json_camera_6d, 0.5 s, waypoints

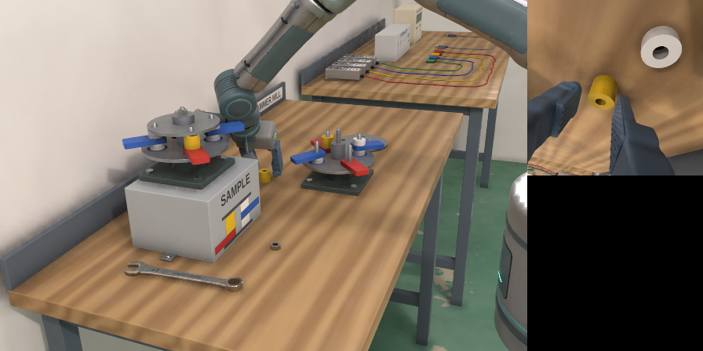R -13 -17 1334, 17 56 81, -97 -6 24, 37. Camera 530, -4 -92 -39
{"arm": {"position": [-0.013, -0.017, 1.334], "rotation": [-0.184, 0.826, -0.534, -0.969, -0.060, 0.241], "gripper": 0.037}}

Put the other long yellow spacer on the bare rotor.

{"arm": {"position": [-0.011, -0.010, 1.337], "rotation": [-0.183, 0.826, -0.533, -0.969, -0.060, 0.240], "gripper": 0.037}}
